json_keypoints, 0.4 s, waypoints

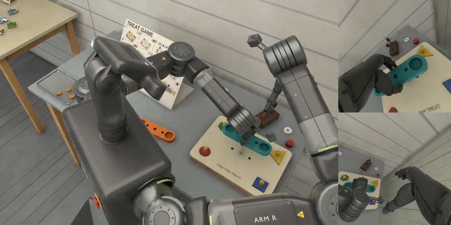R 456 -114 458, 0 0 -100, 100 0 0, 96, tips 15 -12 123, 21 106 124, 4 106 125, -13 107 122, -28 104 102. L 490 -31 145, 0 0 -100, -93 -36 0, 48, tips 15 -14 124, 24 -77 125, 6 -77 125, -10 -42 56, -22 -42 51. Base. Camera -97 -394 1010, 35 55 -76, 85 -53 1
{"right": {"points": [455.8, -114.7, 578.4, 397.9, -114.1, 458.4, 513.9, -114.2, 458.4], "thumb": [14.9, -12.0, 123.1], "index": [21.1, 105.6, 124.2], "middle": [3.9, 106.3, 125.3], "ring": [-12.5, 106.7, 121.6], "little": [-28.1, 104.4, 102.2]}, "left": {"points": [489.9, -31.0, 265.4, 457.7, -43.3, 145.5, 521.6, -19.0, 145.4], "thumb": [14.6, -13.7, 124.4], "index": [23.5, -77.1, 125.4], "middle": [5.8, -77.0, 125.4], "ring": [-9.9, -42.0, 56.2], "little": [-21.8, -41.9, 51.0]}, "base": [0.0, 0.0, 0.000]}

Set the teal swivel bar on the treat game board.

{"right": {"points": [455.8, -114.7, 578.4, 397.9, -114.2, 458.3, 513.9, -114.3, 458.4]}, "left": {"points": [489.6, -30.5, 225.8, 464.6, -40.2, 105.8, 514.5, -21.2, 105.7], "thumb": [16.0, -38.5, 119.5], "index": [22.6, -65.0, 123.5], "middle": [5.9, -65.7, 122.4], "ring": [-10.4, -41.5, 56.8], "little": [-21.3, -41.5, 51.3]}, "base": [-0.1, 0.1, 0.000]}
